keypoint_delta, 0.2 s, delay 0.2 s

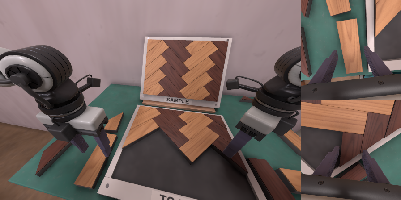R 271 316 168, 1 100 -1, 83 0 56, 61. L -173 315 158, 0 100 0, 99 0 -15, 69. Base. Camera 373, 0 60 80, 100 0 0

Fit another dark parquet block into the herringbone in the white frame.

R537492454560494482484494422 L500500500 B500500500
